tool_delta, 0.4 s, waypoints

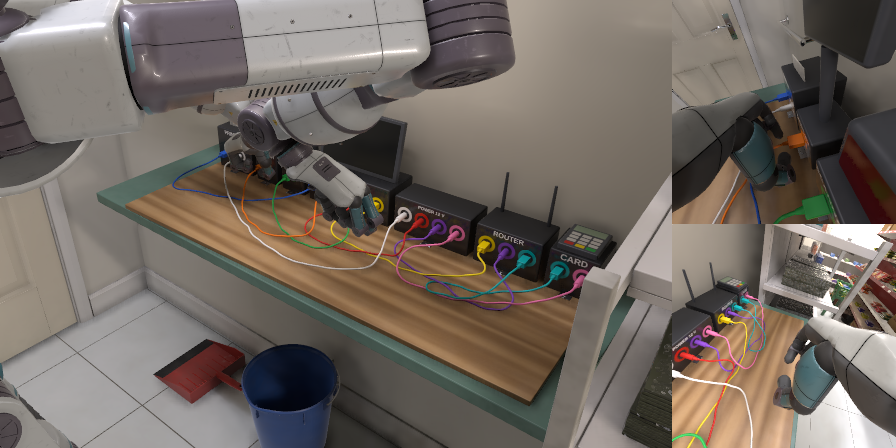R 28 582 970, 20 96 19, 74 -2 -67, 13, tips 24 35 133, 26 82 135, 9 54 93. L -207 679 1402, 17 94 28, 84 1 -54, 16, tips 24 -33 133, 26 -84 135, 9 -54 92. Base. Camera 730, 0 51 86, 100 0 0

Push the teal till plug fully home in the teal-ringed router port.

R501500500500500500501t500500500i500500500m500500500 L486493460501499500499t500500500i500501500m500500501
